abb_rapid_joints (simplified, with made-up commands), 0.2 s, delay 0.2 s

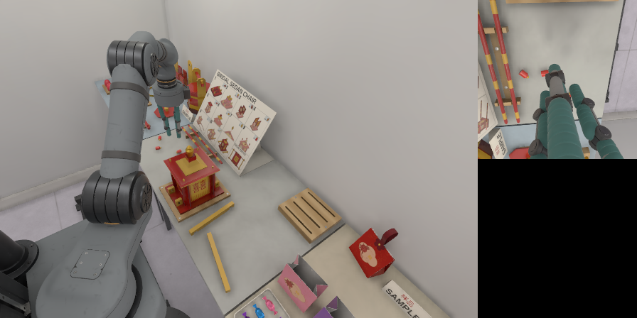R joints -49 -4 46 68 -22 78 82, 434 485 910, -1 -1 -100, -77 -64 1, 32. Torso joints 721. Base. Camera 165 -252 1505, 45 56 -70, 80 -59 5
MoveAbsJ [-49.2,-4.2,46.2,68.5,-21.9,77.7,81.9], v10, fine, tool0;
g_MoveTo 31.6;
Set_torso [720.5];
Set_base [0.0,0.0,0.0];

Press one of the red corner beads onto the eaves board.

MoveAbsJ [-48.9,-6.2,59.5,59.3,-19.8,72.1,68.4], v300, fine, tool0;
Set_base [-0.1,0.1,0.0];
